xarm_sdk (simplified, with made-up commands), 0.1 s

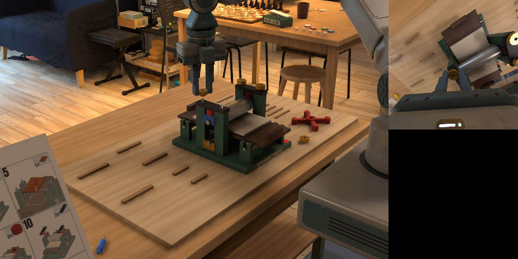R 535 75 188, -2 0 -100, -43 -90 1, 25. Base. Camera -227 935 615, 61 -67 -42, -74 -67 -2
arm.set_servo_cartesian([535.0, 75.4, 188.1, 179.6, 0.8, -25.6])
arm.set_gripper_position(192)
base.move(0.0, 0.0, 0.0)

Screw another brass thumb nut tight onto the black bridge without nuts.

arm.set_servo_cartesian([535.3, 76.7, 186.2, 180.0, 0.5, -25.6])
arm.set_gripper_position(0)
base.move(-0.1, 0.0, 0.0)
